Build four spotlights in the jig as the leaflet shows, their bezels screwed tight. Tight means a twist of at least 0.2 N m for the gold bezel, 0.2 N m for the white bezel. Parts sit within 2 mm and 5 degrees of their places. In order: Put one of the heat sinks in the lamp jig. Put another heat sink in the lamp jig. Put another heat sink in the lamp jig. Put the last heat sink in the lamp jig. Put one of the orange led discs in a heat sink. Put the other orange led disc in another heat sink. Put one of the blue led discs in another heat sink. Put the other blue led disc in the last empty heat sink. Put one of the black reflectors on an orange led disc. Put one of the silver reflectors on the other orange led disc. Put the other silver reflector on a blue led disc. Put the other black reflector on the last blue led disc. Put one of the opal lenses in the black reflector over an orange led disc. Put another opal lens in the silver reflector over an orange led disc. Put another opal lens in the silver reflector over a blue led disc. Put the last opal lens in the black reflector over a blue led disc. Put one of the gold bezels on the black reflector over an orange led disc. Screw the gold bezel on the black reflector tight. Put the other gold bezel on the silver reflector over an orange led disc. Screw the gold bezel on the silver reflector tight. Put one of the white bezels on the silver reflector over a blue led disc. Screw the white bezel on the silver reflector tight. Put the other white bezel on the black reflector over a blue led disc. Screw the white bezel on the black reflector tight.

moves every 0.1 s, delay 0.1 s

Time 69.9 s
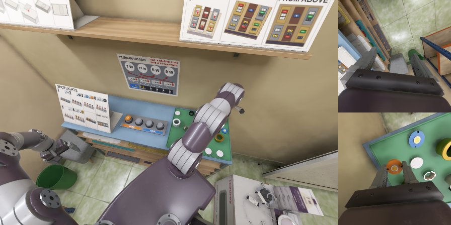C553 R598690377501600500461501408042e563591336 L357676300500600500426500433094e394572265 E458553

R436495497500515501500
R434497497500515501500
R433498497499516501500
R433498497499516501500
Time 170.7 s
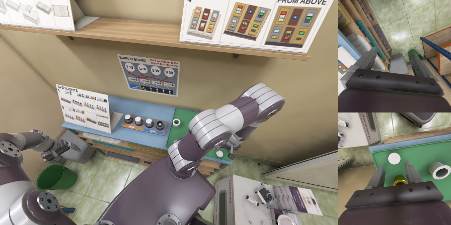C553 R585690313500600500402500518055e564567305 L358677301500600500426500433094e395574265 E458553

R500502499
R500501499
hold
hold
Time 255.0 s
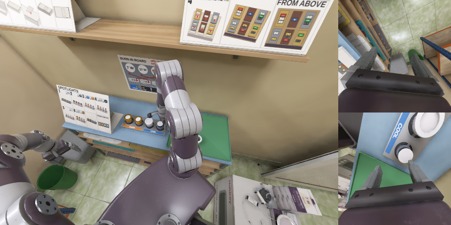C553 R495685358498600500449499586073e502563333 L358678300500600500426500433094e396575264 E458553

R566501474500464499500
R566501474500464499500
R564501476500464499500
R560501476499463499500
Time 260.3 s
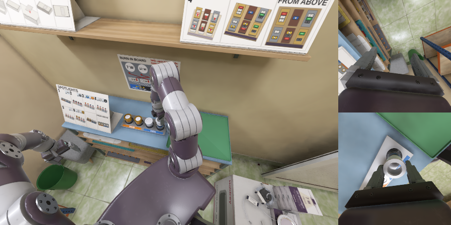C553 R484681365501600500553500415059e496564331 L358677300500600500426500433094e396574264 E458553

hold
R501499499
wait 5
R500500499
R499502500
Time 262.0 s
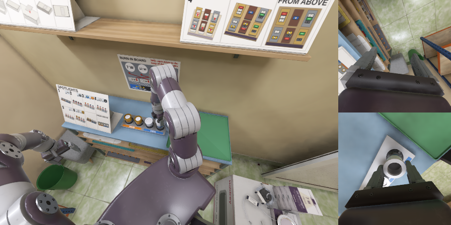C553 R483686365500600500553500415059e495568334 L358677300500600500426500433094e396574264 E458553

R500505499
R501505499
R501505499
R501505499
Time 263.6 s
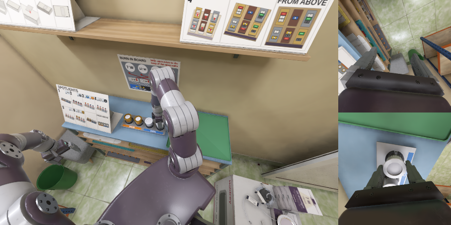C553 R483691366500600500492500400059e494571336 L358677301500600500426500433094e396574265 E458553

R500502499500557500500
R500502499500556500500
R500502499501556500500
R501502499501557500500
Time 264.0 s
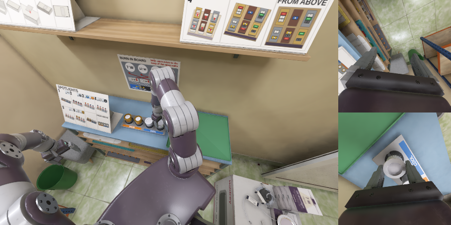C553 R483691366500600500422500437059e494571336 L358677301500600500426500433094e396574265 E458553

R501502499500557500500
R501502499500557500500
R500501499500557500500
R500501499500556500500
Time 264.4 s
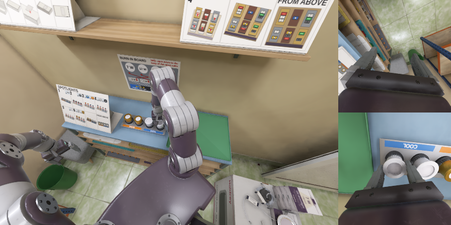C553 R483691366500600501401500514059e494571336 L358677301500600500426500433094e396574265 E458553

R500501499500556500500
R500501499500557500500
R500501499500557500500
R500501499500557500500
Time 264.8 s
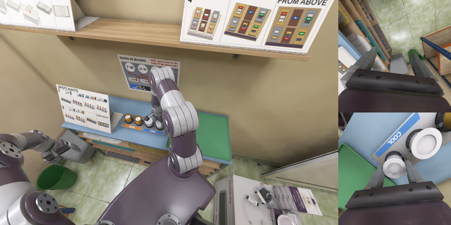C553 R483691366500600501434500575059e494571336 L358677301500600500426500433094e396574265 E458553

R500501499500556500500
R500501499500556500500
R500501499500557500500
R500501499500555500500
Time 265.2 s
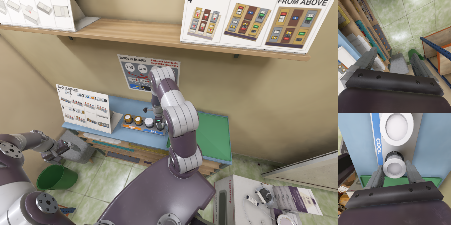C553 R483691366500600500509500600059e494571336 L358677301500600500426500433094e396574265 E458553

R500501499500546500500
R500501499500535500514
R500501499500520500510
hold
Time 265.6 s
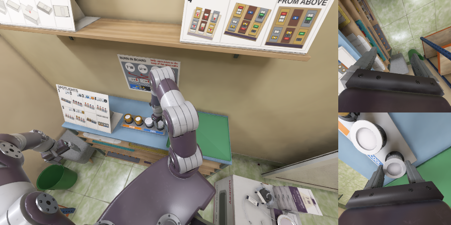C553 R483691366501600500572499570073e494572336 L358677301500600500426500433094e396574265 E458553

hold
R501499499500498501500
R501499499500487501500
R501499499500474500500
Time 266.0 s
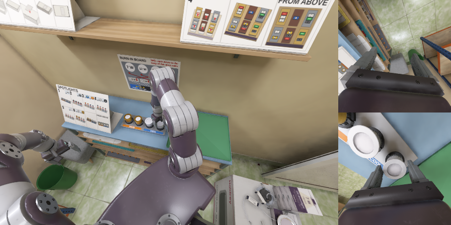C553 R483691365500600500571500570069e494572336 L358677300500600500426500433094e396574264 E458553

R500499499500458500500
R500499499500447500500
R500500499500442500500
R501500499500441500500
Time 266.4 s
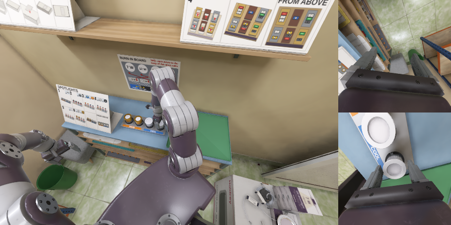C553 R483691365500600500515500599069e494572336 L358677300500600500426500433094e396574264 E458553

R501499499500441501500
R501499499500441501500
R500499499500441500500
R500499499500441500500
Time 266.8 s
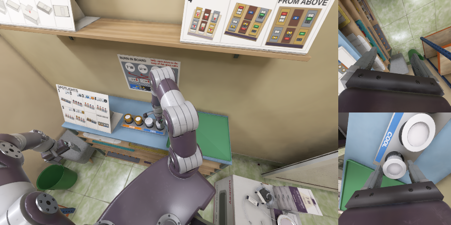C553 R483691365500600500444500583069e494572336 L358677300500600500426500433094e396574264 E458553

R500499500499441500500
R501499500499441500500
R501499499500441500500
R501499499500441501500
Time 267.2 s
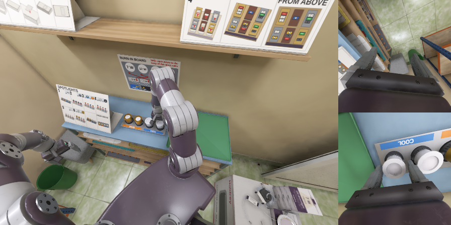C553 R483691365500600500400500501069e494572336 L358677300500600500426500433094e396574264 E458553

R500499499500441501500
R500499499500441500500
R500500499500441500500
R501500499500441500500
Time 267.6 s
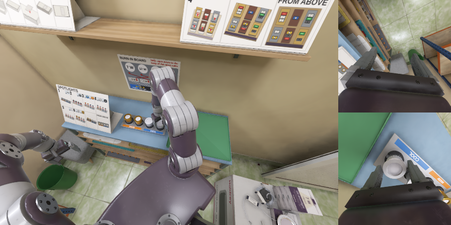C553 R483691365500600500434500425069e494572336 L358677300500600500426500433094e396574264 E458553

R501499499500441500500
R501499499500442500500
R500499499500451500500
R500499499500464501482
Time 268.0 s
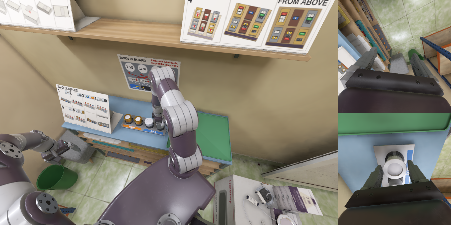C553 R484691365500600500512500401069e494572336 L358677300500600500426500433094e396574264 E458553

R500499499500480501500
hold
hold
hold
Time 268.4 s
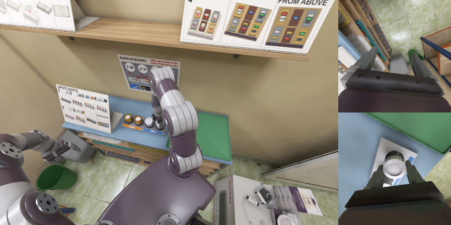C553 R483691365500600500537500407058e494572336 L358677300500600500426500433094e396574264 E458553

hold
R501500500500513500500
R501500500500528499500
R500500499501543499500
R500500499501553500500
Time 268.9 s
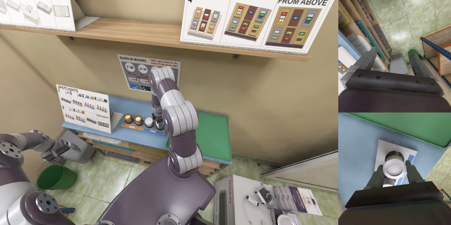C553 R483691366500600500511500401058e494572337 L358677300500600500426500433094e396574265 E458553

R501500499500558500500
R501500500500559500500
R501500499500559500500
R501500499501559500500
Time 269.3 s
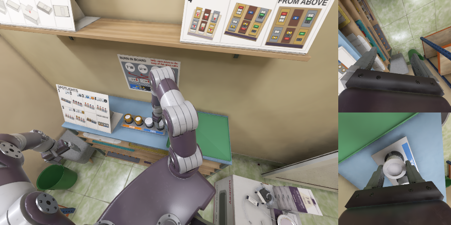C553 R483691365500600500442500419058e494572337 L358677300500600500426500433094e396574264 E458553

R501500499500559499500
R500500499500559499500
R500500499500559500500
R501500499500559500500
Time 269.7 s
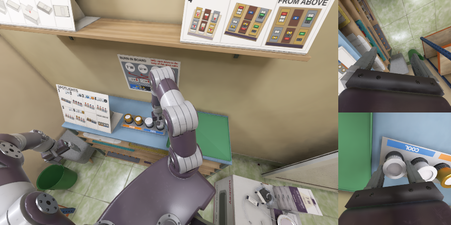C553 R483692365500600500400500491058e494572337 L358677300500600500426500433094e396574264 E458553

R501500499500559500500
R500500499500559499500
R500500499500559499500
R500500499500559500500
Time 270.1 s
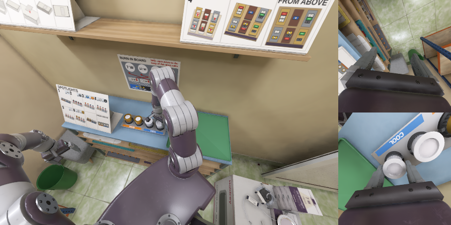C553 R483692365500600500436500577058e494572337 L358677300500600500426500433094e396574264 E458553

R500500499500559500500
R500500499500559500500
R500500499500559500500
R500500499500558500500
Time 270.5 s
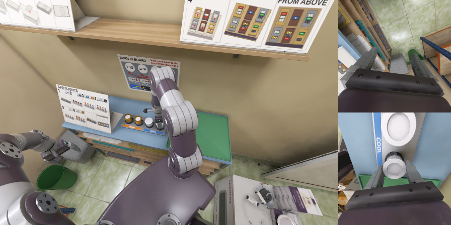C553 R483692365500600500506500600058e494572337 L358677300500600500426500433094e396574264 E458553

R500500499500549500500
R500500499500536500514
R500500499500520500510
hold
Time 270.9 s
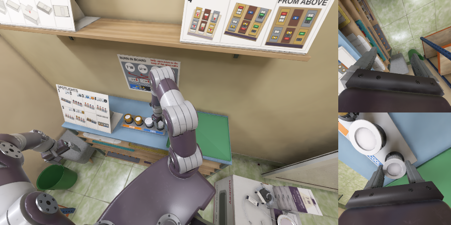C553 R483692365500600500569500572058e494572337 L358677300500600500426500433094e396574265 E458553

R500499499500501500500
R500499499500498500500
R500499499500487500500
R501499499500473500500
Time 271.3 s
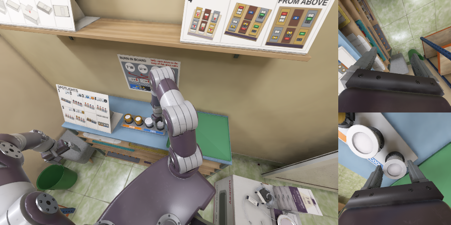C553 R483692365500600500572500570068e494572337 L358677300500600500426500433094e396574264 E458553

R501499499500458500500
R501499500500447501500
R500499500500442501500
R500499499500441500500
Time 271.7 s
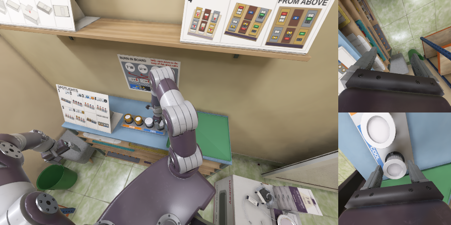C553 R483692365500600500526500597068e494572337 L358677300500600500426500433094e396574264 E458553

R500499499500441500500
R501500499500441500500
R501500499500441500500
R501499499499441500500
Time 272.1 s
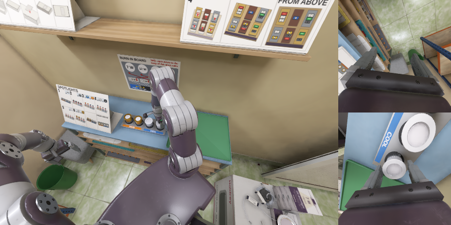C553 R484692365500600501435500576068e494572337 L358677300500600500426500433094e396574264 E458553

R500499499499441500500
R500499499500441501500
R500499499500441501500
R501499499500441500500
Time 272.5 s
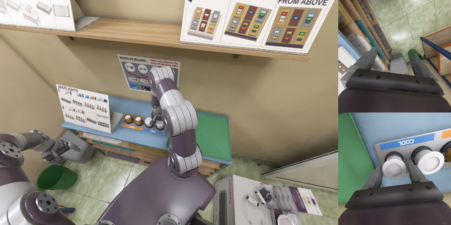C553 R483692365500600500400500501068e494572337 L358677300500600500426500433094e396574264 E458553

R501499499500441500500
R500499499500441500500
R500499499500441500500
R501500499500441500500
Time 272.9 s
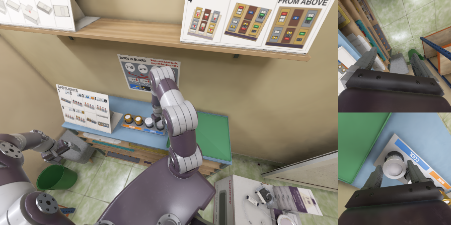C553 R483692365500600500426500432068e494572337 L358677300500600500426500433094e396574264 E458553

R501500499500441500500
R501499499500443500500
R500499499500452500500
R500499499500463500482
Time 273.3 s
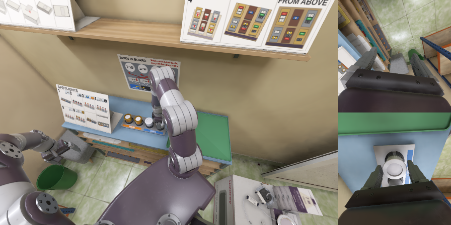C553 R483692365500600500502500400068e494572337 L358677300500600500426500433094e396574264 E458553

R500499499500479500500
hold
hold
hold
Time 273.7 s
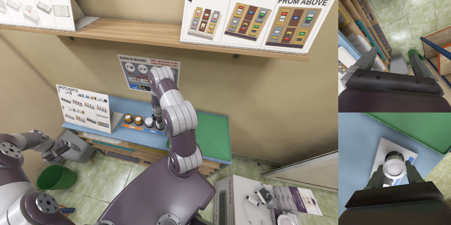C553 R483692365500600500537500407058e493572337 L358677300500600500426500433094e396574264 E458553

hold
R501499500500512500500
R501500500500526500500
R501500499500540500500
R500500499501550500500
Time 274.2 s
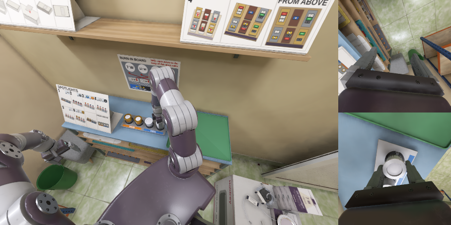C553 R483692365500600500512500401058e494572337 L358677300500600500426500433094e396574265 E458553

R500500499500554500500
R501500499500555500500
R501500499500555500500
R501500499500555499500
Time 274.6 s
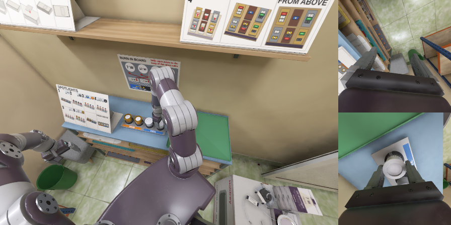C553 R483692365500600500439500421058e494572337 L358677300500600500426500433094e396574264 E458553

R501500499500555499500
R500500499500556500500
R500500499500555500500
R500500499500555500500
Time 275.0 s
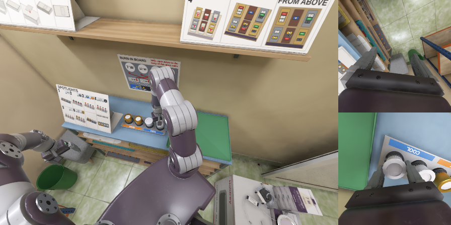C553 R483692365500600500402500479058e494572337 L358677300500600500426500433094e396574264 E458553

R500500499500555500500
R500500499500555500500
R500500499500555500500
R500500499500556499500
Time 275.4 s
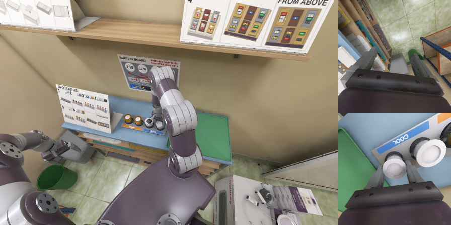C553 R483692365500600500417500556058e494572337 L358677300500600500426500433094e396574265 E458553

R500500499500556499500
R500500499500554500500
R500500499501548500500
R500500499500541500500
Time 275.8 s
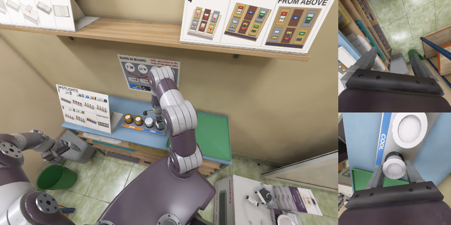C553 R483692366500600500491500600058e493572337 L358677300500600500426500433094e396574265 E458553

R500500499500533500500
R500500499500527500500
R500500499500521500500
R500500499500516500500
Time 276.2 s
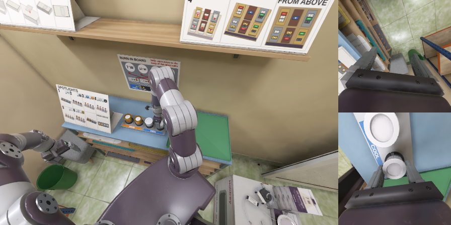C553 R483692365500600500532500595058e493572337 L358677300500600500426500433094e396574265 E458553

R500500499500509500500
hold
hold
R500500499500502501515
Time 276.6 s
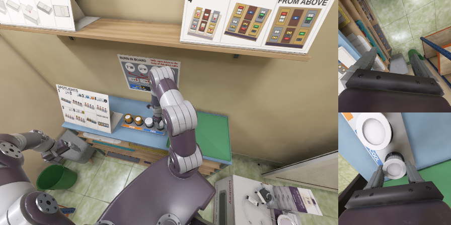C553 R483692365501600500544499590058e493572337 L358677300500600500426500433094e396574265 E458553

R500500499500502500514
R500500499500501500500
hold
hold
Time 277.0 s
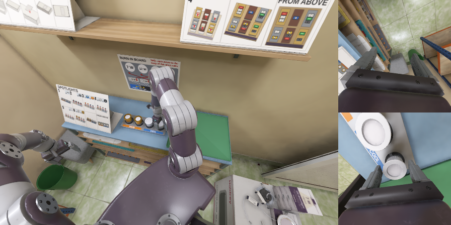C553 R483693365500600500545499589072e493572337 L358677300500600500426500433094e396574264 E458553

R501497499
R501494499
R500491499
R500490499
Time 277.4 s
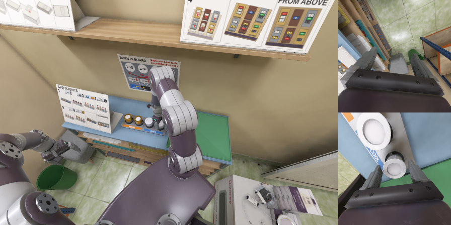C553 R483691365500600500546500589072e494571336 L358677300500600500426500433094e396574264 E458553

R500488500
R500485500500499500500
R500476496499494500500
R499467491500488500500
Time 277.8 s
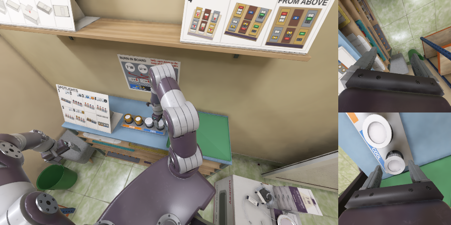C553 R483686365500600500544500590072e494568335 L358677300500600500426500433094e396574264 E458553

R497463484500478500500
R495464477500468501522
R494466471499462501500
R493469467499460500500
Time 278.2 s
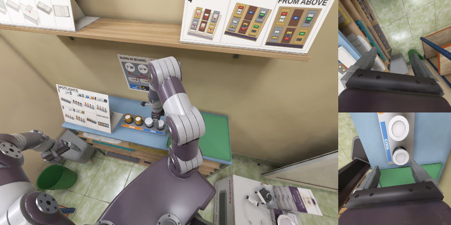C553 R481669357499600501503499600094e497554321 L358677300500600500426500433094e396574265 E458553

R493475467499461500500
R494481471499465500500
R496486479499474500500
R498491487499484500500
